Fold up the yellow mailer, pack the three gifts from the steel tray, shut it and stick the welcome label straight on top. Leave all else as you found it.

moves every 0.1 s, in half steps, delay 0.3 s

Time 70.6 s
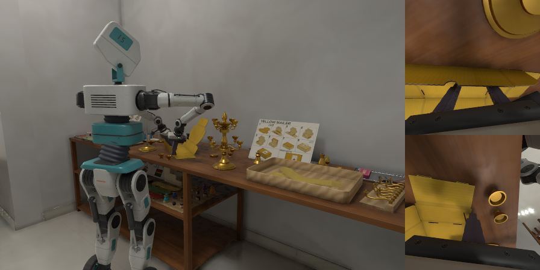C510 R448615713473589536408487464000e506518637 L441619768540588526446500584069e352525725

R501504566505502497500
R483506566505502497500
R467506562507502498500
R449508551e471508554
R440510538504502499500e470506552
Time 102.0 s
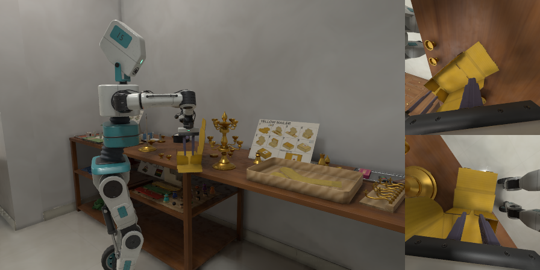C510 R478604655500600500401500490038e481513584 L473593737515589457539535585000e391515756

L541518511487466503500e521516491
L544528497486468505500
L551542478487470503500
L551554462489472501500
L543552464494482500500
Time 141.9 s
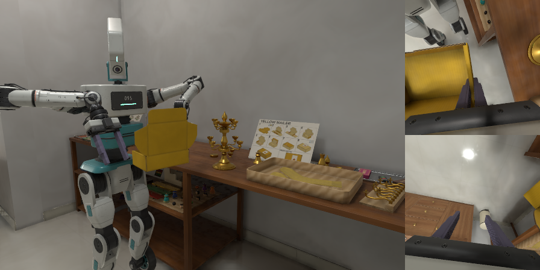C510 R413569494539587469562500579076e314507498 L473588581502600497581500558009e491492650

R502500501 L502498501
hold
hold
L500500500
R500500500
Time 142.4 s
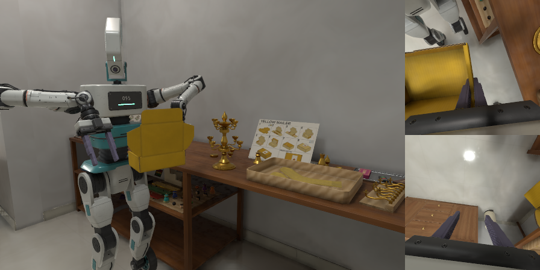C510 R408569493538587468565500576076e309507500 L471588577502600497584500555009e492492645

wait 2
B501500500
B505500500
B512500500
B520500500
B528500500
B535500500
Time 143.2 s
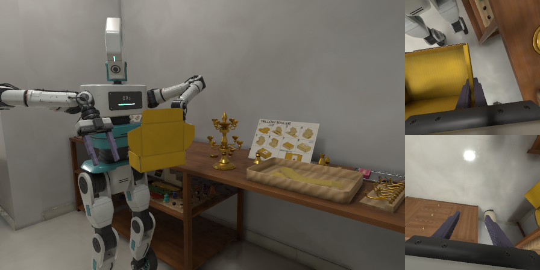C510 R409569491538587467565500576076e310507499 L472588576502600497584500555009e494492644

B542500500
B548500500
B553500500
B558500500
B562500500
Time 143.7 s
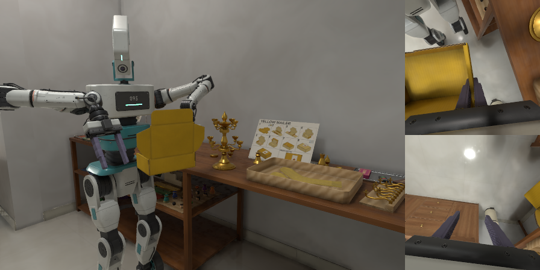C510 R423569480538587468565500576076e322507489 L486588565502600497584500555009e505492634

B566500500
B568500500
B570500500
B571500500
B571500500
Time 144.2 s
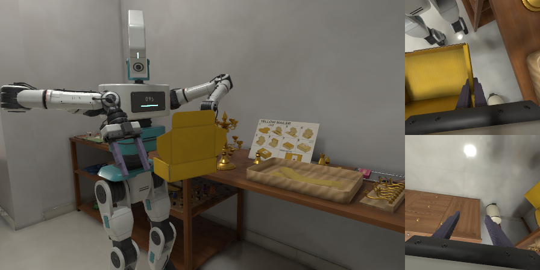C510 R448569458538587468565500576076e346507468 L511588543502600497584500555009e529492613

B571500500
B569500500
B566500500
B563500500
B559500500
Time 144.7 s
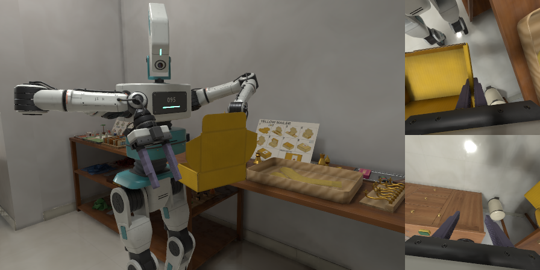C510 R478569432538587468565500576076e375507443 L540588517502600497584500555009e559492588

B555500499
B549500499
B543500500
B536500501
B530500500
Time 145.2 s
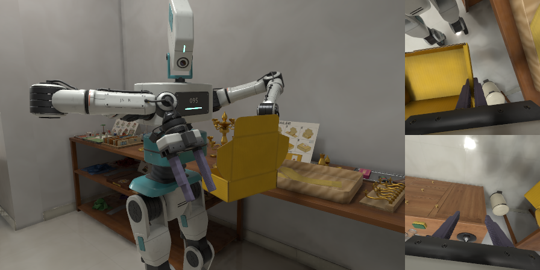C510 R504570409538587468565500576076e405507417 L567588494502600497584500555009e588492562

B523500500
B515500500
B507500500
hold
hold
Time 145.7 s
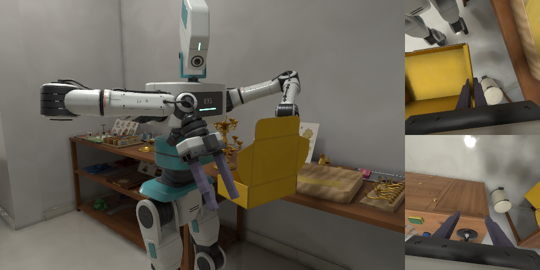C510 R515570400538587468565500576076e415507408 L578588484502600497584500555009e598492553

hold
hold
hold
B504500504
B512500512
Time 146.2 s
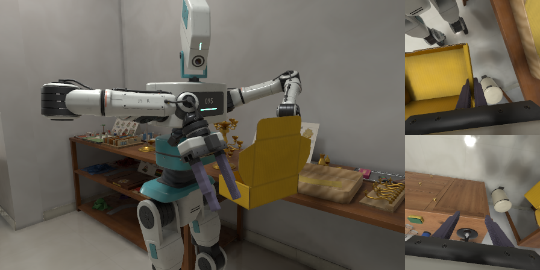C510 R515569399538587468565500576076e416507407 L578588484502600497584500555009e600492552

B524500523
B535501534
R506502500 L504502499 B545502544
B552503552
L501500502 B558503558
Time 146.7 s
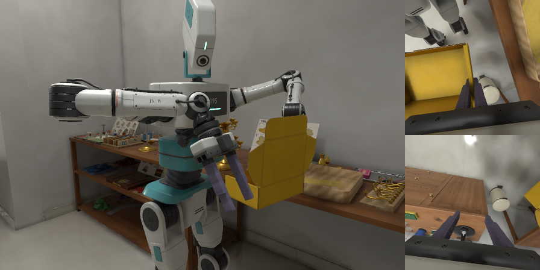C510 R531569396540587470560500580076e431507398 L588588485503600497580500560009e605492554

B563503563
B565504565
B565504565
B564504564
B561504561
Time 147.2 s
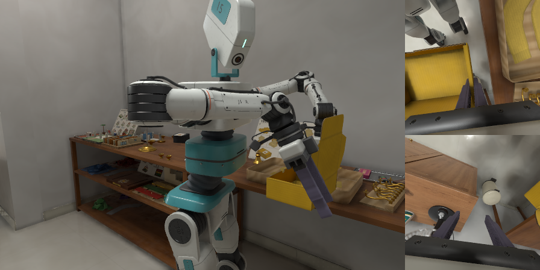C510 R580569393545587479544500590076e476507377 L618588491503600497567500575009e619492561

R500500500 B555503555
B547502547
B538502539
R496498499 B529501529
L498498499 B518500518
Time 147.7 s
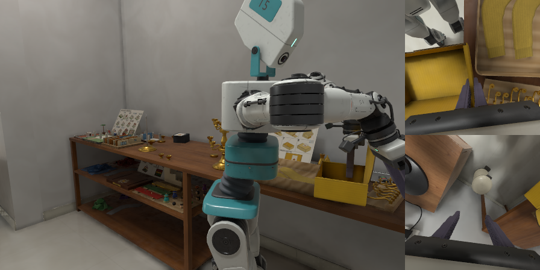C510 R640570402548587490520500598076e550507360 L654588507503600498547500588009e639492576

L499498498 B507500508
R494498498 L497498497 B501500505
B499500509
B500500517
B500500525
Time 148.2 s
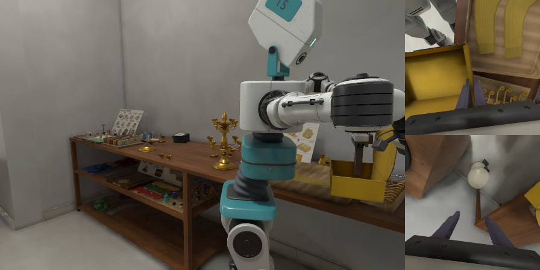C510 R654570407549587493514500599076e567507360 L661588512503600499541500591009e643492581

R502500501 B501500532
B501500539
B500500545
R501500502 L499500502 B500500551
B500500557
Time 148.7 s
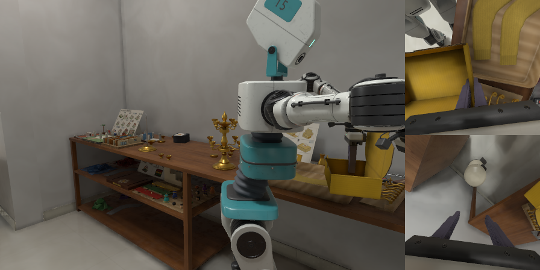C510 R663569418550587498504500600076e581507362 L659588523504600499531500595009e633492590

B500500562
B500500567
B500500571
B500500575
B500500577
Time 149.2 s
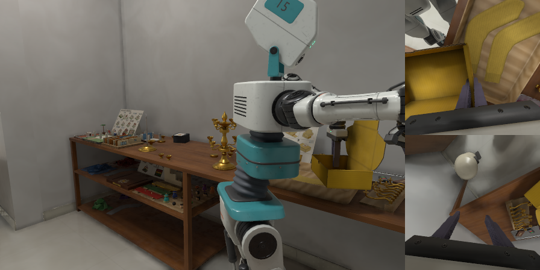C510 R678569445549587509482500598076e610507372 L651588546504600500509500600009e611492606

B500500580
B500500582
R499500502 B500500583
L499500502 B500500583
B500500584
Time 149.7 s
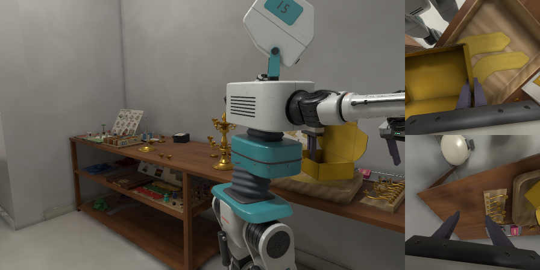C510 R688569484544587523454500589076e645507395 L632588573504600501480500598009e576492618

B500500583
B500500581
L501498498 B500500579
B500500577
B500500574
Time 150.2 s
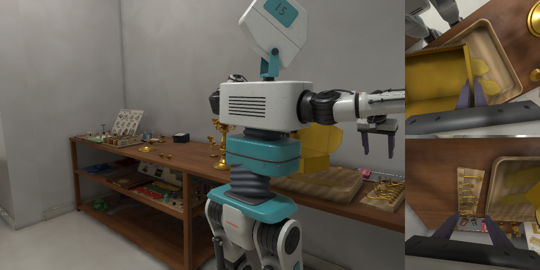C510 R686569523536587535431500572076e668507422 L607588593503600502453500588009e545492621

B500500570
B500500565
R501500498 B500500560
B500500555
B500500549
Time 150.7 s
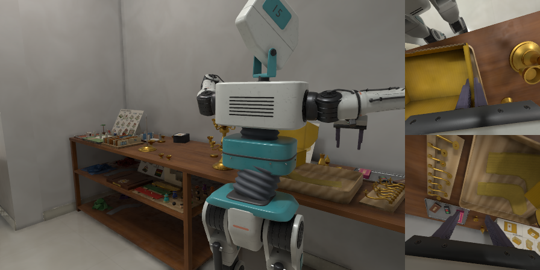C510 R673569560525587543413500550076e684507458 L578588605503600503430500572009e510492614

B500500543
B500500537
R502498499 L502500501 B500500530
B500500522
B500500515
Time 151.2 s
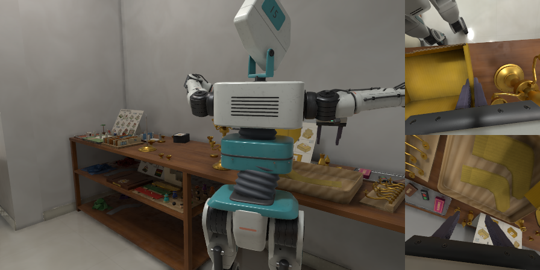C510 R658570583515587547405500531076e690507489 L556588608502600503417500556009e485492601

R501500498 L502498499 B500500508
hold
hold
L500500500
hold
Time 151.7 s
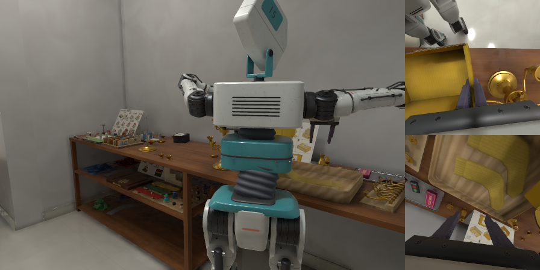C510 R654569588513587548404500526076e690507495 L551588608502600503414500552009e480492598

hold
R540518504500506500500 L511500490
R580538511500512500500 L526498480
R596546513502516501500 L543498470
R594544512502516499500 L554500467500498500500
R594544512502516499500 L564504478498496499500
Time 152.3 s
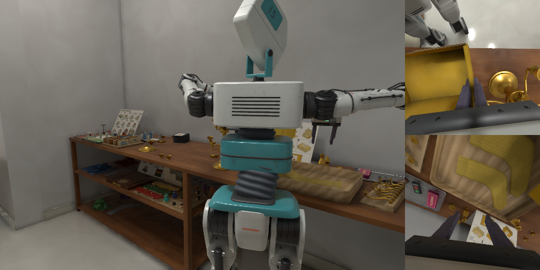C510 R663573589515587547405500531076e691509492 L553588606502600503414500552009e483492598

R594544512502514499500 L568504493499494498500e567504505
R594544512501514498500 L568506508499492498500
R594542512501516498497 L569506520501490498500
R592544512502516499500 L568508526501488498500
R594544512502516499500 L567506530501488498500
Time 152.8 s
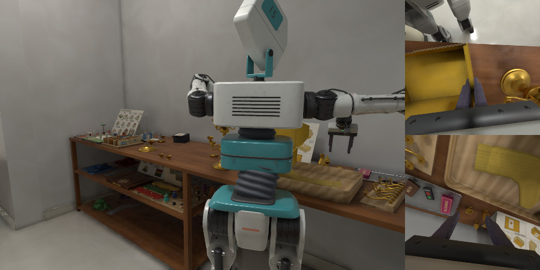C510 R686584592521586546409500542076e691512489 L568589602501600503413500549009e496493600

R594542512502516499500e498498531 L565506529501490498500
R590542513502514499500e499496535 L565506528501490496500
R581536513502512499500 L563508527503490497500
R566530509501512498500 L559506528502490499500
R538516506 L546504522501492498500
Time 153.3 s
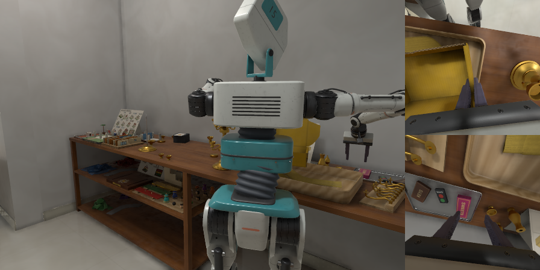C510 R714598596529585543417500556073e691513496 L588591609501600503407500538009e517500599

R512504503 L533504515501494498500
L517500507
hold
R500500500
L499500502
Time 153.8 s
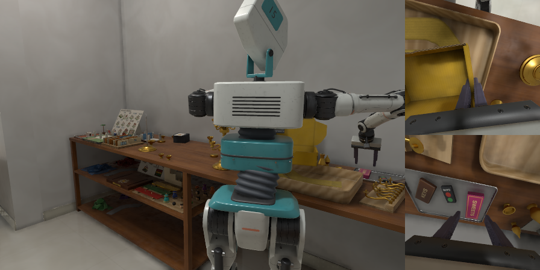C510 R723602597532585542420500560073e690514501 L599592614501600503405500532009e528505596

hold
hold
R504526507
R511552513
R512560516
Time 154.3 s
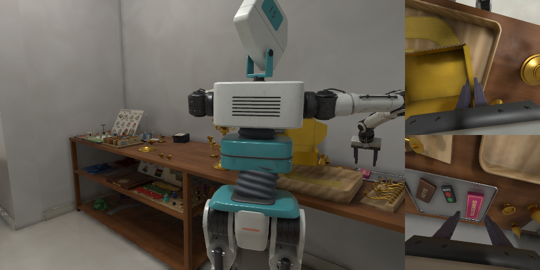C510 R723602597532585542420500560073e690514501 L599592615502600504405500532009e528505596

R511554513
R508542508
R505530505
R503514505
hold
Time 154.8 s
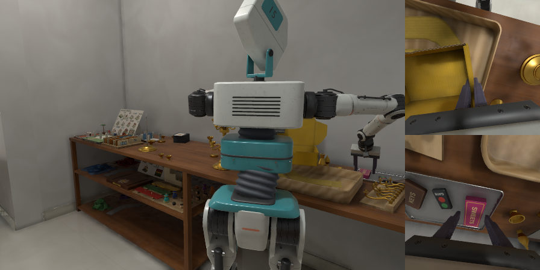C510 R726616600532585542420500560073e689519510 L599592614502600504405500532009e528505596

hold
R500500500500500500477
R500500500
hold
hold
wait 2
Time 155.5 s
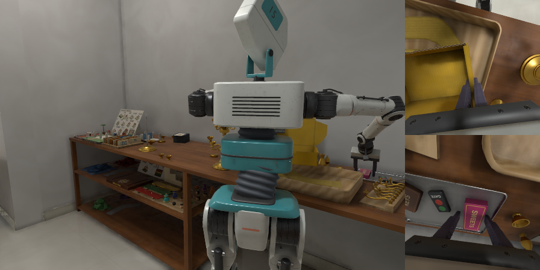C510 R726618601532585542420500561073e689520511 L599592614502600504405500532009e528505596

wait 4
R501500498
hold
hold
hold
R499472498
R493442494
R480416491500498500500
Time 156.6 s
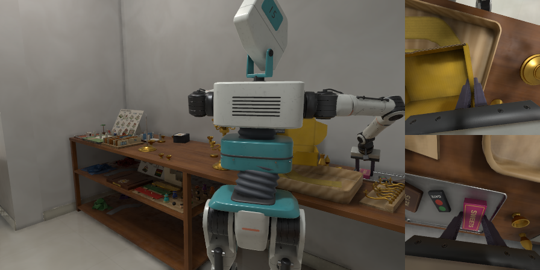C510 R726617601532585542420500560055e689520511 L599592614502600504405500532009e528505596

R467406485500496500500
R450410479500494500500
R434420474500492500500
R427426472500492500500
R425430472500492500500
